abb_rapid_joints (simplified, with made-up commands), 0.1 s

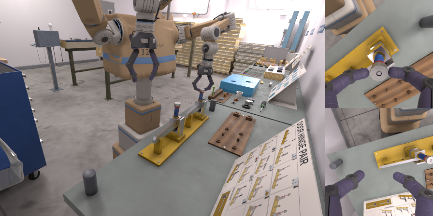R joints 142 36 -124 111 -75 37 74, 357 -292 1147, 0 0 -100, 12 99 0, 50, tips 0 -33 146, 0 33 147. L joints 112 19 -111 117 -69 12 73, 330 162 999, 0 0 -100, 40 92 0, 29, tips 0 23 130, 0 -23 131. Torso joints 563. Base. Camera 829 -672 1311, -63 65 -42, 69 72 8
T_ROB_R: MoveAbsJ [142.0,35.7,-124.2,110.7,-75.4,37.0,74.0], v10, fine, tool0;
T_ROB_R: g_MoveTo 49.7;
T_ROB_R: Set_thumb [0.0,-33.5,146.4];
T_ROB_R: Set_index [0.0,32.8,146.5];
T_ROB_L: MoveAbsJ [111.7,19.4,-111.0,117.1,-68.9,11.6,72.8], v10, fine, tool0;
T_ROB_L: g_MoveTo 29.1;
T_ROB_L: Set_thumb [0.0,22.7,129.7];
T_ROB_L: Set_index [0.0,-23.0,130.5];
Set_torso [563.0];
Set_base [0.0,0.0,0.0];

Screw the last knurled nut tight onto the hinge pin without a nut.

T_ROB_R: Set_thumb [0.0,-34.1,145.6];
T_ROB_R: Set_index [0.0,32.6,146.7];
T_ROB_L: MoveAbsJ [111.7,19.4,-111.0,117.1,-68.9,11.6,72.3], v10, fine, tool0;
T_ROB_L: g_MoveTo 19.7;
T_ROB_L: Set_thumb [0.0,19.7,128.7];
T_ROB_L: Set_index [0.0,-16.2,128.5];
